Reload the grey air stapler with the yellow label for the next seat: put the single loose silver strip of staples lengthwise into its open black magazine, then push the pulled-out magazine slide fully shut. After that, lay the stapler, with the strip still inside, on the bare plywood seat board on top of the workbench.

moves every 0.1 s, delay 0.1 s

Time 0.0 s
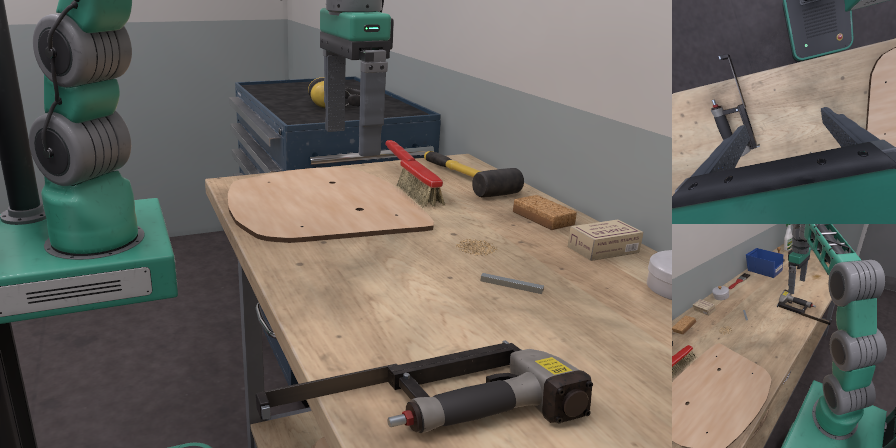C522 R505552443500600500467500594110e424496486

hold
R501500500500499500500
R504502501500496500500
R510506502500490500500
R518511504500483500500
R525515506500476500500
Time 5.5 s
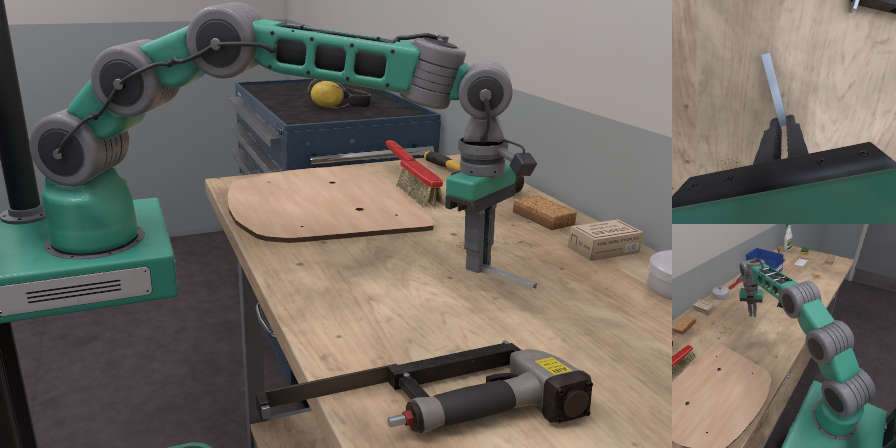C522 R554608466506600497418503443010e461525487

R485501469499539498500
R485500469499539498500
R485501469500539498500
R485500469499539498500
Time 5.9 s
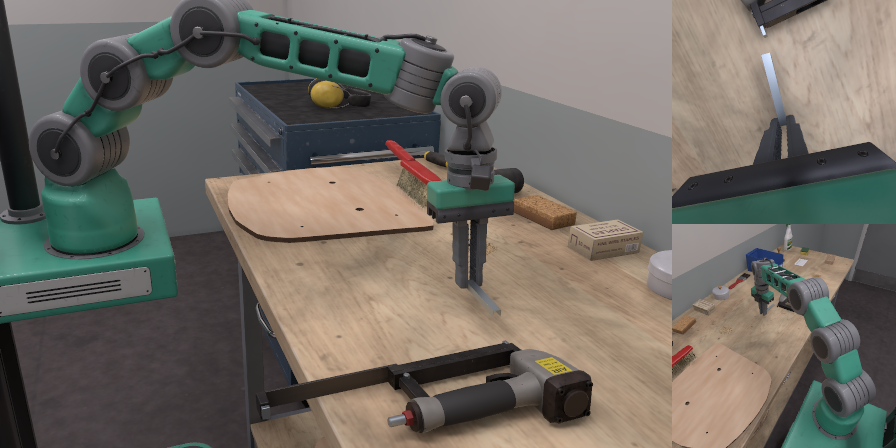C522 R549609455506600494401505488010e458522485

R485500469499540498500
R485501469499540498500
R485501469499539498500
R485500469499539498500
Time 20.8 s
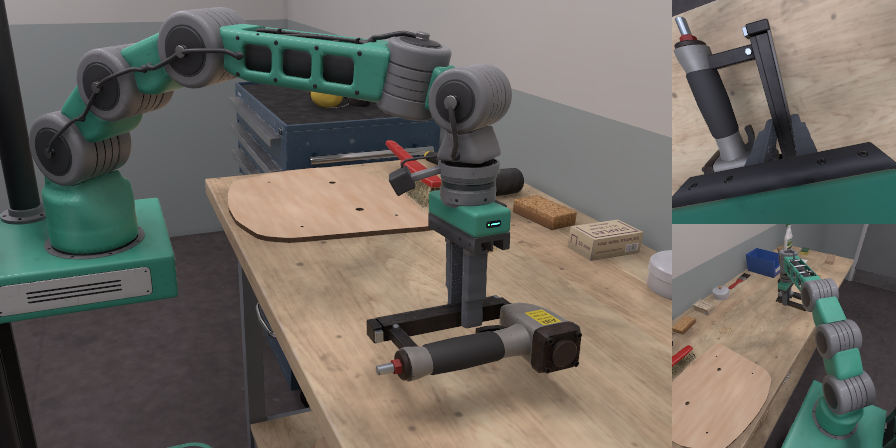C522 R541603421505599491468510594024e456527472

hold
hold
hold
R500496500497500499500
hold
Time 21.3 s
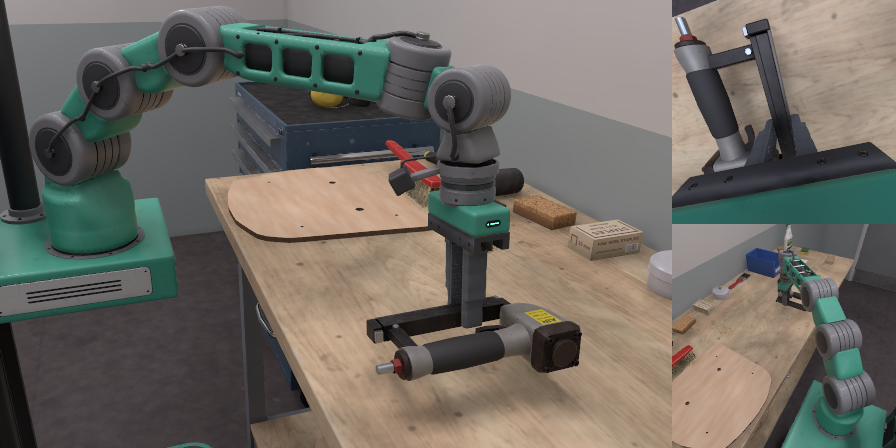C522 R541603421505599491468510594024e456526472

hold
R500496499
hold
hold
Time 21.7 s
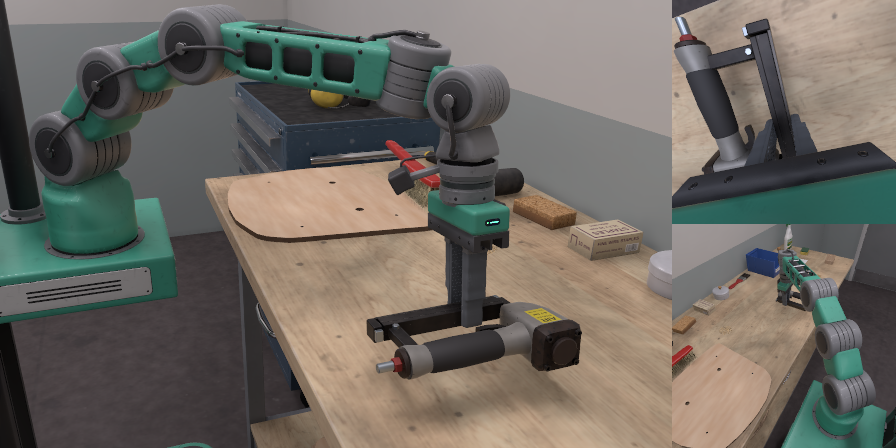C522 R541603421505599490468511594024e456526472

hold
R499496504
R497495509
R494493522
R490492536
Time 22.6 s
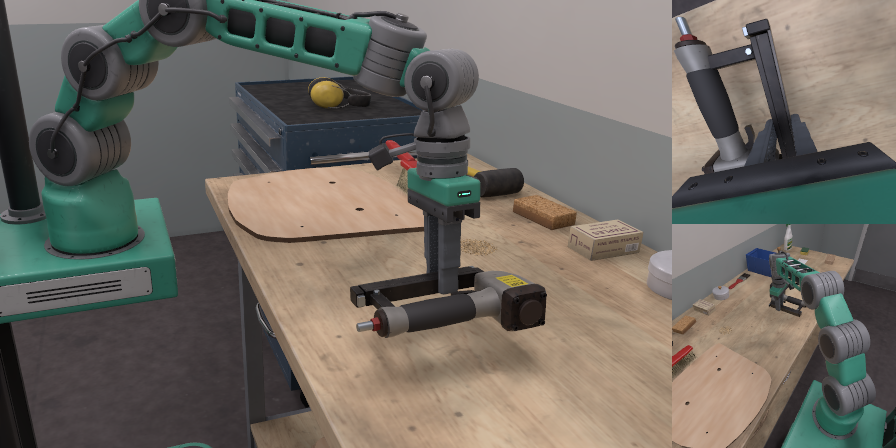C522 R534600445506599489468512594024e444510486

R481497565
R481497566
R481497566
R481497566
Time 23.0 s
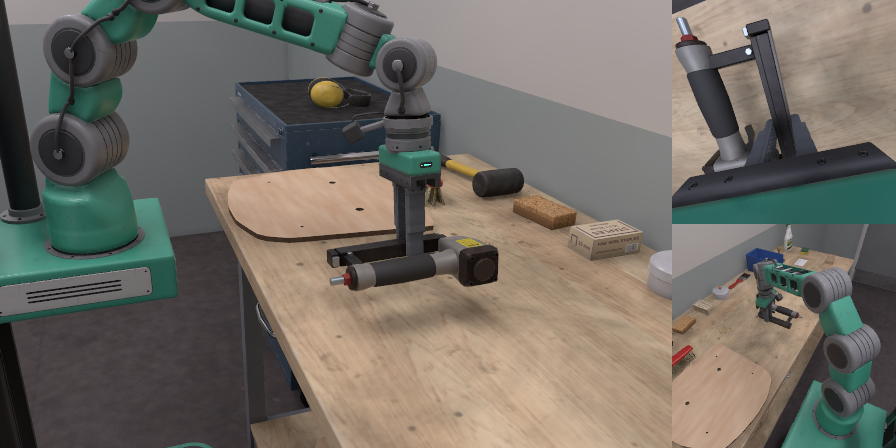C522 R526600472506599489468512594024e435503496

R482497567
R482497567
R481497566
R481497566
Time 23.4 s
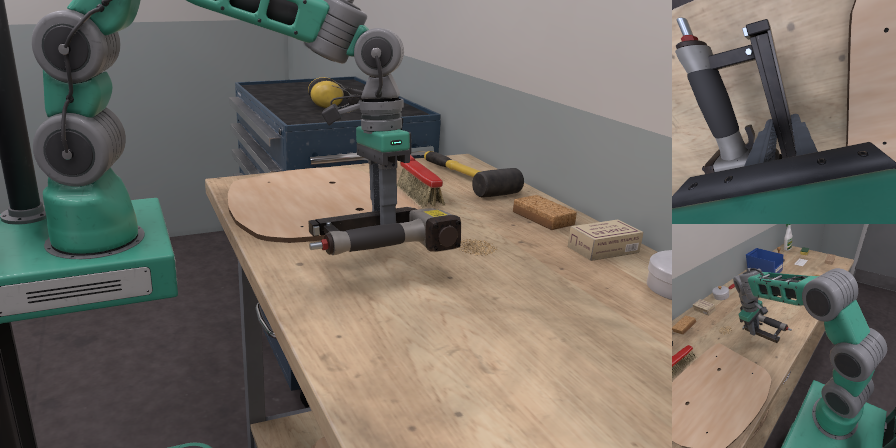C522 R519600499505599489468512594024e427500504

R482497566
R482498566
R481498567
R481497567
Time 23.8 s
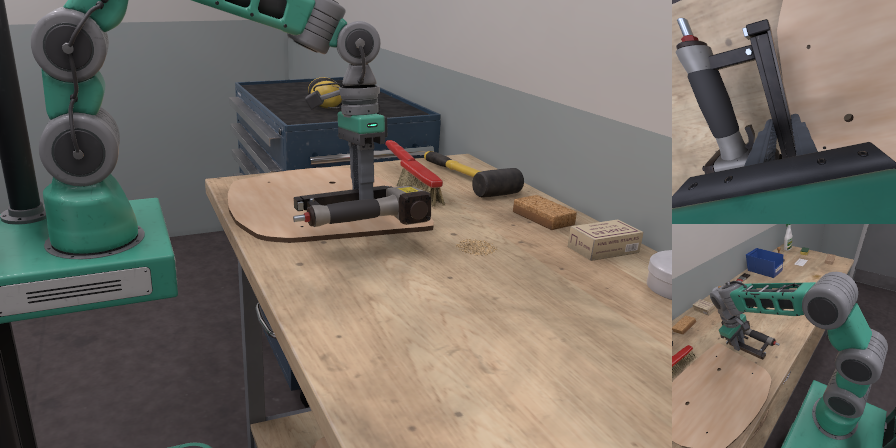C522 R511600526505599489468512594024e424500511

R482498566
R482499567
R481502567
R481507566
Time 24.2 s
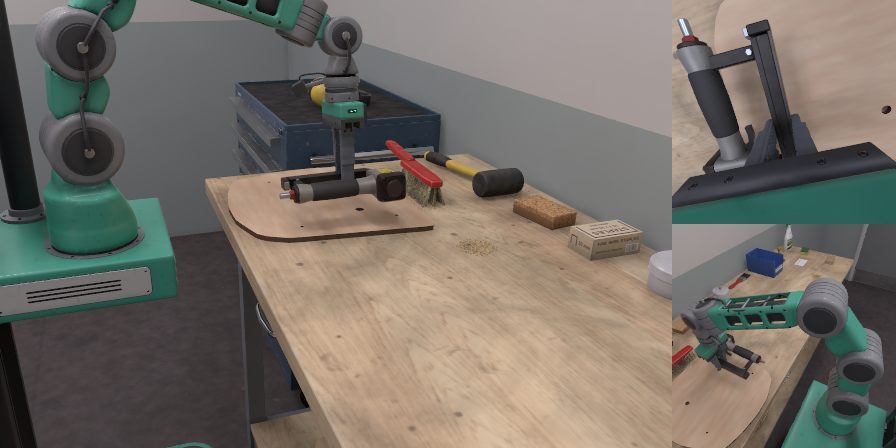C522 R504600553505599489468512594024e425501519

R483515559
R486520550
R491521534
R495519520
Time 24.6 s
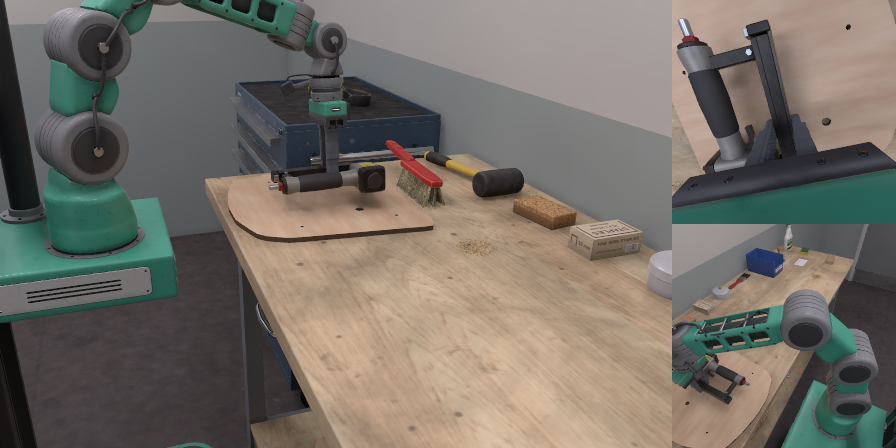C522 R497607576505599489468512594024e427506529

R498514507
R499508501
R499503499
R500501499
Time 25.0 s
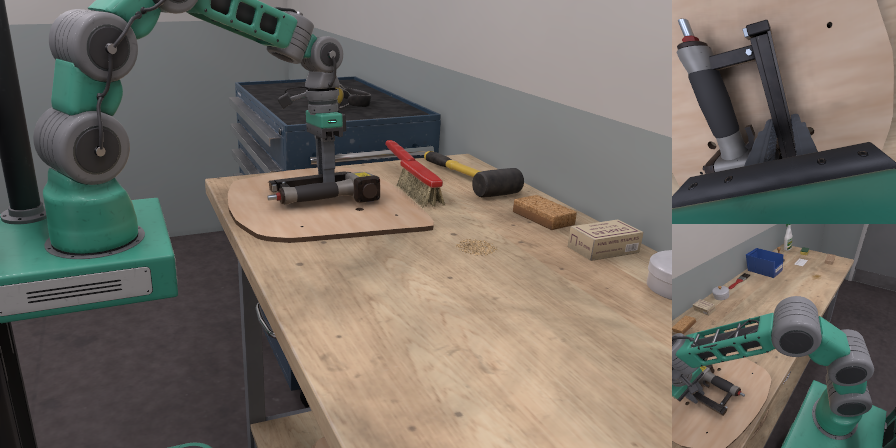C522 R496613579505599490468511594024e429508530

hold
hold
hold
R500500499501500500519
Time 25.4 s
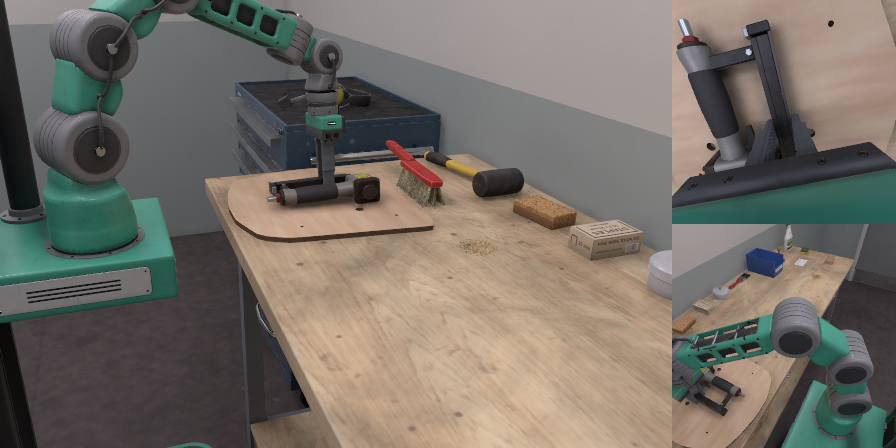C522 R496613579505599489468512594024e429508531

hold
hold
hold
hold
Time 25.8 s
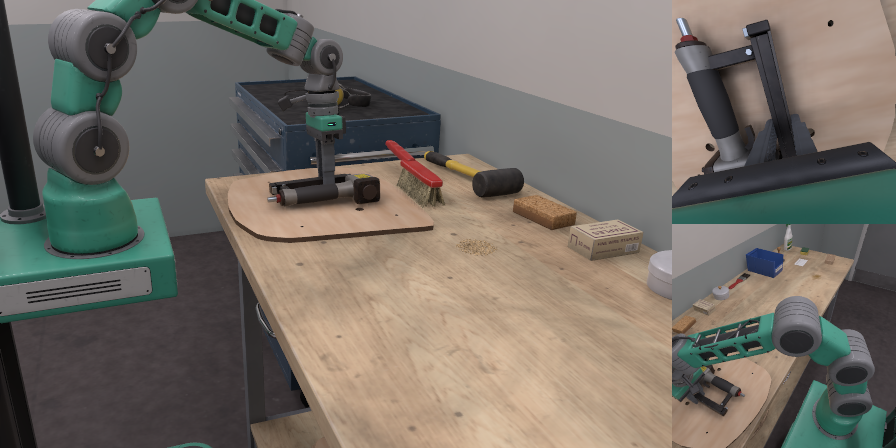C522 R496613579505599490468511594031e429508530

hold
hold
hold
hold
R499496501
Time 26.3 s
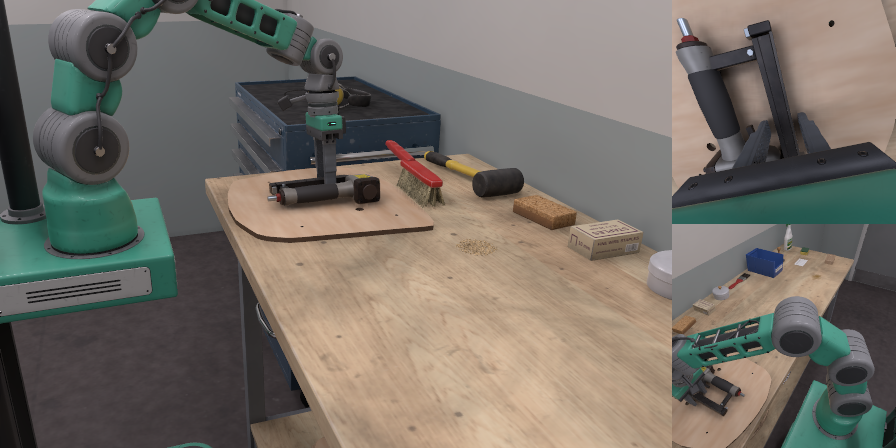C522 R496613579505599490468511594043e429508530

R499490501
R499478502
R499468503501500501500
R498461503502500502500
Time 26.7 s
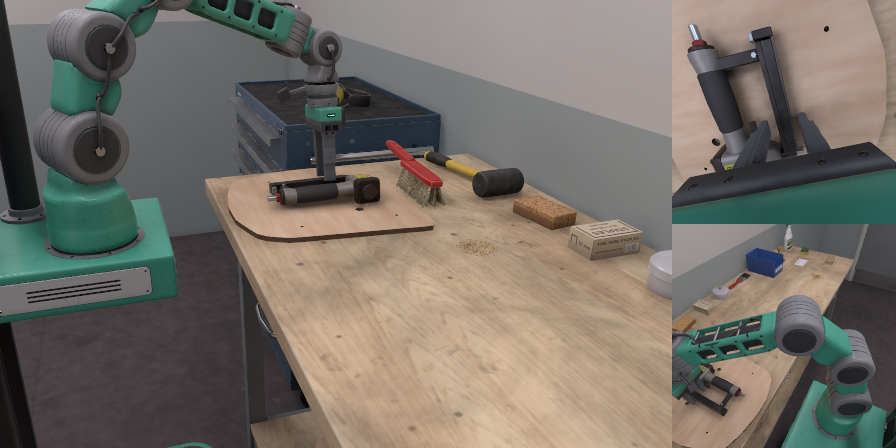C522 R496605580505599491468511594043e427506529

R499459503504500502500
R499461502506500503500
R499465501506500503500
R500475500504500503500
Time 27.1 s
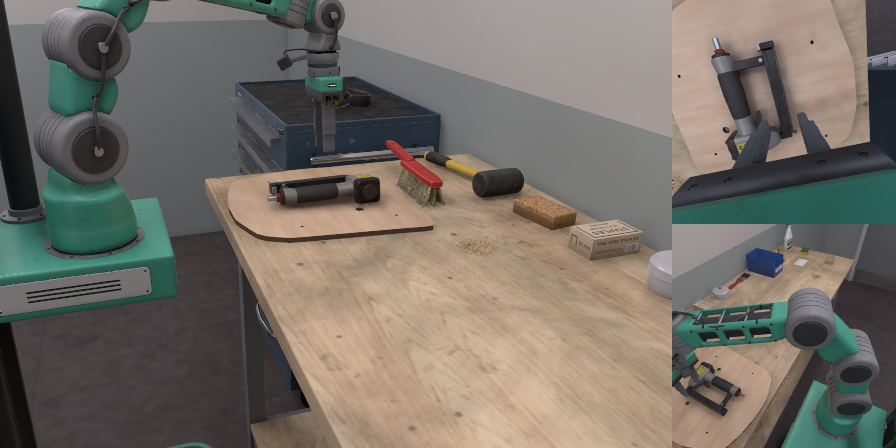C522 R495589581502600498468503595043e424502524

R500487501503500502500
R500495501
hold
hold
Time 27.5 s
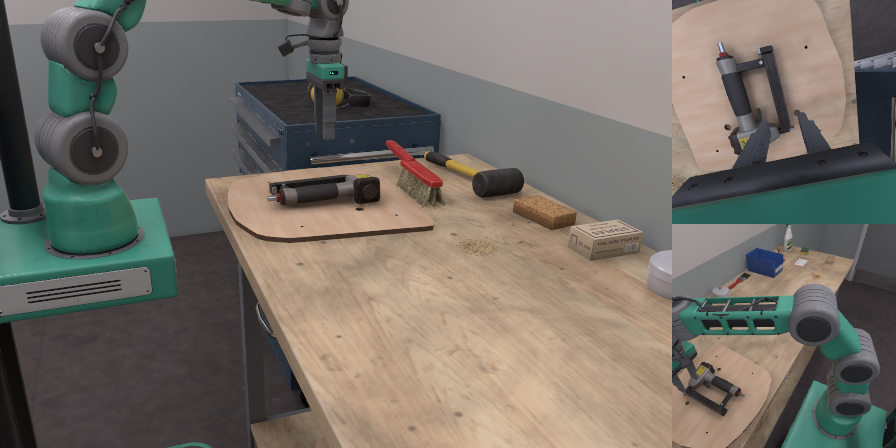C522 R495586581500600500468500595043e424501523

hold
hold
hold
hold
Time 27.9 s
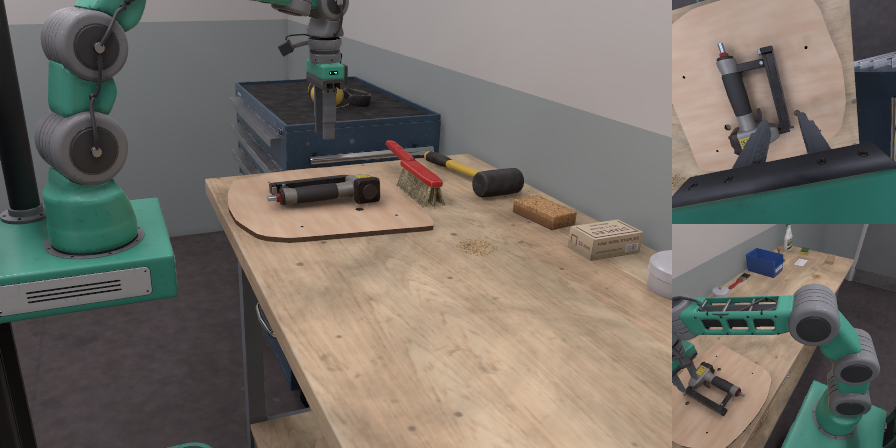C522 R495586581500600500468500595043e424502523

hold
hold
hold
hold
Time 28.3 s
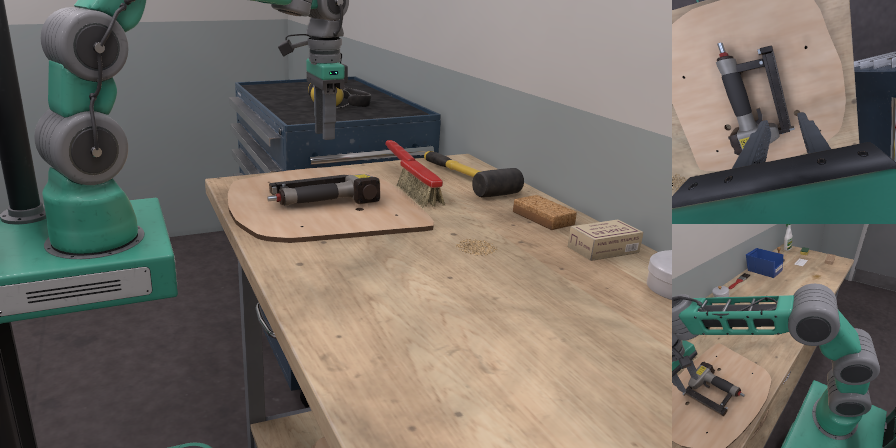C522 R495586581500600500468500595043e424502523

done
